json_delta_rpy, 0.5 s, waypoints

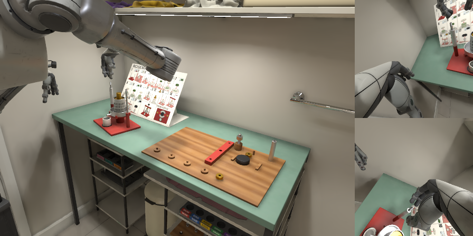R 596 88 1106, 1 0 -100, 50 87 0, 33, tips 15 26 134, 25 75 135, 7 75 135, -11 43 71. L 370 239 1031, 0 0 -100, -82 -57 1, 104, tips 9 10 133, 25 -112 135, 6 -113 135, -11 -113 131. Base. Camera -316 -718 1370, 84 38 -38, 43 -90 3

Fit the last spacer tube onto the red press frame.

{"right": {"position": {"x": -29.3, "y": -193.4, "z": -17.4}, "rotation": {"roll": -0.2, "pitch": 0.4, "yaw": -21.8}, "thumb": {"thumb_x": 0.2, "thumb_y": -0.1, "thumb_z": 0.0}, "ring": {"ring_x": 0.0, "ring_y": 0.0, "ring_z": 0.1}}, "left": {"position": {"x": 0.1, "y": -1.7, "z": 0.4}, "rotation": {"roll": 0.1, "pitch": 0.0, "yaw": 0.0}}, "base": {"forward": 0.0, "left": 0.2, "turn_left": 0.0}}
